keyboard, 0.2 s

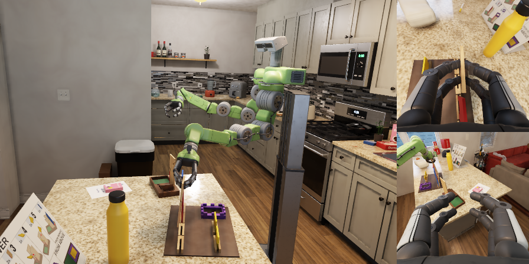R -163 343 1886, -26 38 -89, -96 1 28, 27, tips 18 -22 147, 18 21 146, -18 21 147, -18 -21 147. L -42 484 1099, -14 66 -73, -99 -10 10, 0, tips 18 6 146, 18 -9 146, -18 -8 146, -18 6 145. Base. Camera 1620, 1 24 97, 100 -4 0

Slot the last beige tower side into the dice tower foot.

L> a5 r3 e5
